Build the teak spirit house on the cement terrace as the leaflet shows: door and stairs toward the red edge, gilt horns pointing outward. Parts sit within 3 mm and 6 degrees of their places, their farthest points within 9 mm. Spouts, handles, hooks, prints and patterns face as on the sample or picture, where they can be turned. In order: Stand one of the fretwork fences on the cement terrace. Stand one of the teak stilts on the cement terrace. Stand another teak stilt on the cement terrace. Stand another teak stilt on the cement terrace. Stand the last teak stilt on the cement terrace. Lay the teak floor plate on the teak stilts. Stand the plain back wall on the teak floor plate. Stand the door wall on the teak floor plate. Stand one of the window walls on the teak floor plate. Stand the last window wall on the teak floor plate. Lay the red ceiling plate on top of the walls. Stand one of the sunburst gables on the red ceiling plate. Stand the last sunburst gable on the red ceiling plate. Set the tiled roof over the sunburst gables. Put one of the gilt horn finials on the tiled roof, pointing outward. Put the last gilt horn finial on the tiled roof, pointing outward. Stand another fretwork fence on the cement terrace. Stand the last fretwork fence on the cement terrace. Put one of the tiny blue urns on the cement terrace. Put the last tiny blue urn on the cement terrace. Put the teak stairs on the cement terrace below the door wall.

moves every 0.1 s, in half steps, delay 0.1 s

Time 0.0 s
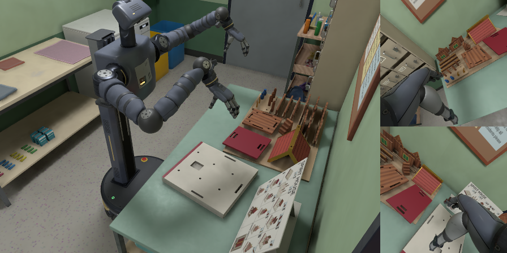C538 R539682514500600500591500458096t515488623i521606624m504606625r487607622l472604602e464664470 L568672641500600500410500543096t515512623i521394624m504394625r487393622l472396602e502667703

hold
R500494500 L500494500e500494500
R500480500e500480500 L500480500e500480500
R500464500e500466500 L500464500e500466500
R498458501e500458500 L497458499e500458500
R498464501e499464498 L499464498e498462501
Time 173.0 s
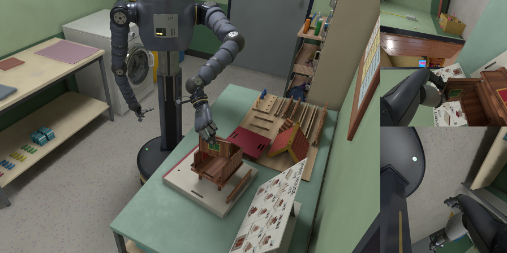C538 R428814691566539564434571525096t515488623i521606624m504606625r487607622l472604602e400698643 L524680460560576476533504594003t515463625i524446626m507443625r490457556l478458551e550624558

hold
hold
hold
hold
L500500500497496500500
L500502500496492501500
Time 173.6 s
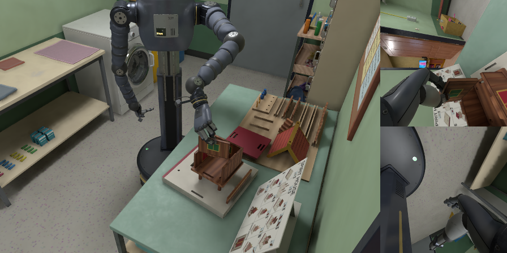C538 R428814691566539564434571525096t515488623i521606624m504606625r487607622l472604602e400698643 L523680460560576475534504594003t515463625i524446626m507443625r490457556l478458551e550624558

L500510500494490503500
L499516499494492503500
L499524499
L499530499500502500500
L496532496500514500500e503508503
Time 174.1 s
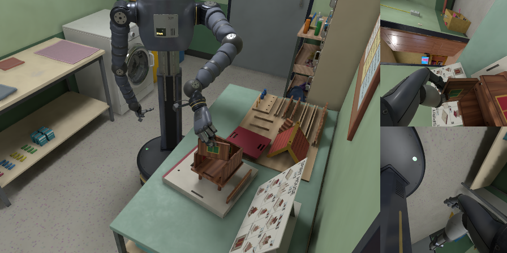C538 R428814691566539564434571525096t515488623i521606624m504606625r487607622l472604602e400698643 L523683460560576475528509596003t515463625i524446626m507443625r490457556l478458551e548627557

Re503500500 L493532493500524500500e510500502
L493536493500530500500e514508503
L492540491500532500500e514516506
L492538488499530501500
L495532491499526501500
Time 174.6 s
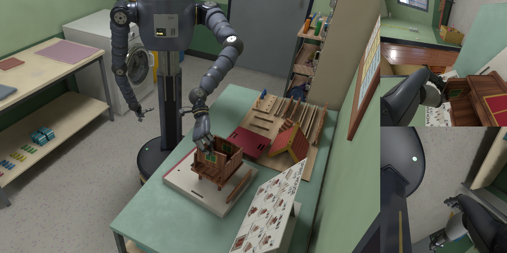C538 R428814691566539564434571525096t515488623i521606624m504606625r487607622l472604602e401698643 L521693457553576463548508587003t515463625i524446626m507443625r490457556l478458551e550630558

L499526496500516500500
L500520497
L497510500
hold
hold
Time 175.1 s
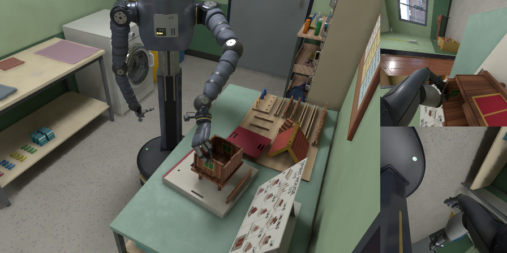C538 R428814691566539564434571525096t515488623i521606624m504606625r487607622l472604602e401698643 L520699456548576457558509581003t515463625i524446626m507443625r490457556l478458551e549633559

hold
L501504501
L500510500499500501500
L500512500
L500510500
L500506500
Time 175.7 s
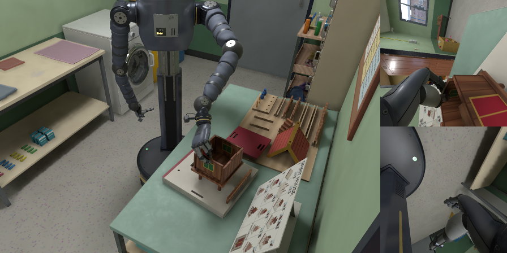C538 R428814691566539564434571525096t515488623i521606624m504606625r487607622l472604602e401698643 L520701456548576456558510581003t515463625i524446626m507443625r490457556l478458551e549634559

hold
hold
hold
L500508500
L500514500501502499500
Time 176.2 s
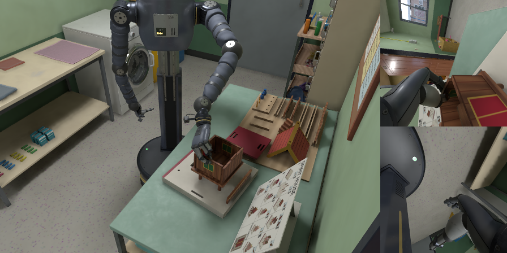C538 R428814691566539564434571525096t515488623i521606624m504606625r487607622l472604602e401698643 L520702456548576456558510581003t515463625i524446626m506444625r490457556l478458551e549635559

L500518500
L500520500
hold
hold
hold
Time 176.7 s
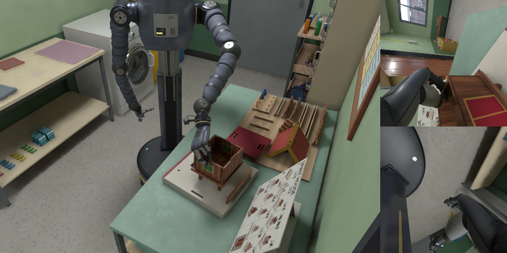C538 R428814691566539564434571525096t515488623i521606624m504606625r487607622l472604602e401698643 L519704456548576456559509580003t514463625i524446626m506444625r490457556l478458551e548636559

L503508500t503490497i499506498m499504498
L503506500t501497499i500502499m500501499
L501504499t500501500i500499500m500499500
L501502499t500502500i500498500m500498500
L500488500t500503500i500497500m500497500
L501470501t500504500i500496500m500495500
L505446506t500510499i499488499m500488500r500500503l500500503
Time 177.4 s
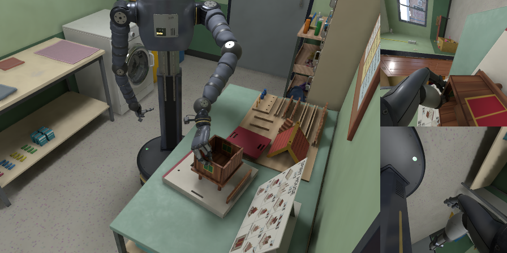C538 R428814691566539564434571525096t515488623i521606624m504606625r487607622l472604602e401698643 L519702456548576456559509580009t514466625i525443626m506441625r490457556l478458551e548635559

L511436515500494503500t501517499i499484499m500482500r500501504l500501503
L526452531500484508500t501523500i499479500m500477501r500502507l501502506
L541478547499474514500t501526500i500473500m500474500r500501504l500501504
L550494554499468517500t500527500i500471500m500473500r500499503l500500503
L550498557499468517500t500521499i500478499m500479500r500500502l500500502
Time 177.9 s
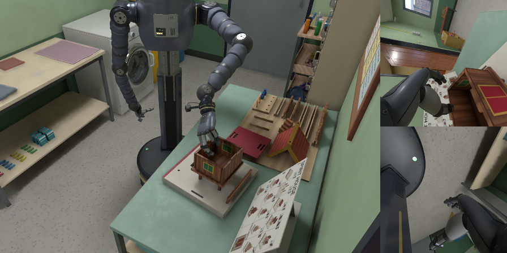C538 R428814691566539564434571525096t515488623i521606624m504606625r487607622l472604602e401698643 L526691464548579462546514588067t515494625i524413626m506410626r490459563l478460557e560628562

L550500557501470516500t500514498r500500502
L550498557501470516500i500495498
L549498559501468516500r500500501l501500501
L549500559501468516500r500501501
L549500556501468516500
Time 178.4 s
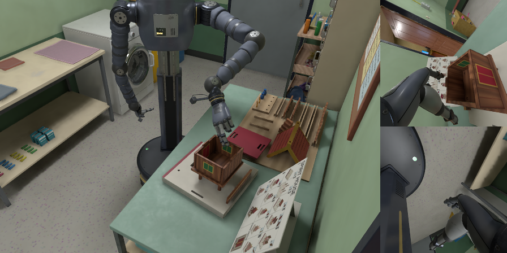C538 R428814691566539564434571525096t515488623i521606624m504606625r487607622l472604602e401698643 L540691481544587476516519597096t515512623i524398626m506394626r490459565l479460559e575628570

L549502553501468516500r500501501l500501501
L545508551501470516500
L542514548501470516500
L542524548501468516500
L543532547499468517500
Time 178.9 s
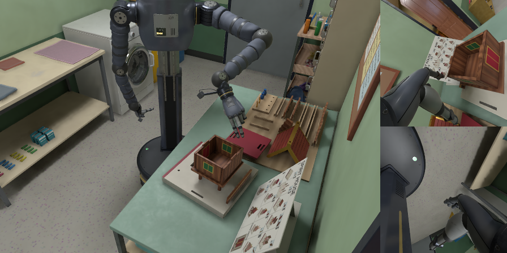C538 R428814691566539564434571525096t515488623i521606624m504606625r487607622l472604602e401698643 L552693495535593487484519597096t515513623i523398626m506394626r490460566l478461560e586629579

L542542548499470517500
L541550547501470516500
L539556545501470516500
L538558541501468516500
L537556540501468516500
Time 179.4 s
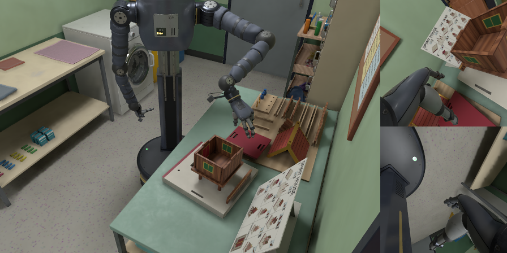C538 R428814691566539564434571525096t515488623i521606624m504606625r487607622l472604602e401698643 L562705507524597495457515589096t515513623i523398626m506394626r490460566l478461560e592634587

L537556540499470517500
L537556542499470517500
L537556542501470516500
L534554540501470516500
L531548534499474514500
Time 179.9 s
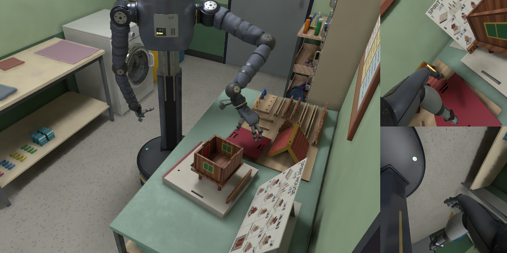C538 R428814691566539564434571525096t515488623i521606624m504606625r487607622l472604602e401698643 L572721519509600500431506572096t515513623i523398626m506394626r490460566l478461560e596639594

L523536525500480511500
L513522518500488506500
L505510509500494503500
hold
hold
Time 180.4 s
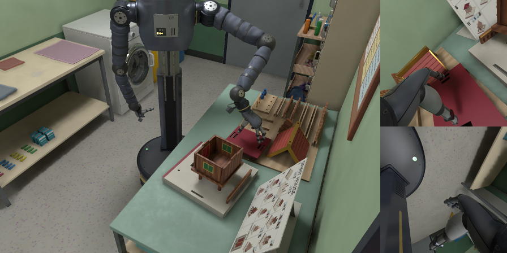C538 R428814691566539564434571525096t515488623i521606624m504606625r487607622l472604602e401698643 L577729525500600500420500559096t515513623i523398626m506394626r490460566l478461560e597642598

L500510500
L500520500
L500528500
L500530500
L500526500499500499500
